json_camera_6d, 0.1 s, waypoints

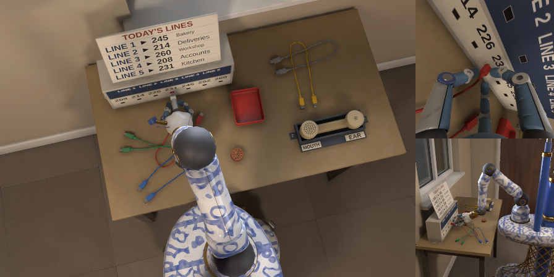R -111 -120 1530, -19 -69 69, 78 -53 -32, 25, tips 0 -21 147, 17 10 146, -18 10 146. Base. Camera 1510, -1 -25 -97
{"arm": {"position": [-0.111, -0.120, 1.530], "rotation": [-0.591, -0.483, -0.647, 0.784, -0.533, -0.318], "gripper": 0.025, "thumb": [0.000, -0.021, 0.147], "index": [0.017, 0.010, 0.146], "middle": [-0.018, 0.010, 0.146]}, "base": [0.000, 0.000, 0.000]}

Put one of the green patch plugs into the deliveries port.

{"arm": {"position": [-0.110, -0.119, 1.529], "rotation": [-0.593, -0.483, -0.644, 0.782, -0.537, -0.317], "gripper": 0.027, "thumb": [0.000, -0.021, 0.147], "index": [0.018, 0.010, 0.147], "middle": [-0.018, 0.011, 0.147]}, "base": [0.000, 0.000, 0.000]}
